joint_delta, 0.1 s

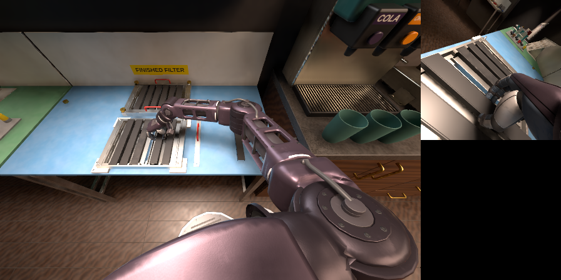R joints 68 16 -85 70 83 -46 -22, 550 70 43, 3 1 -100, 33 95 2, 27, tips 14 20 104, 20 60 105, 6 59 105, -9 36 47, -18 35 43. Torso joints 666. Base. Head -20 56. Camera 119 -26 575, 53 -19 -83, -34 -94 0

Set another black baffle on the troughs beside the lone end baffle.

R490496500488499508490485t501515496i499494499m500493498r500500500l500500500 B500500500 E501500
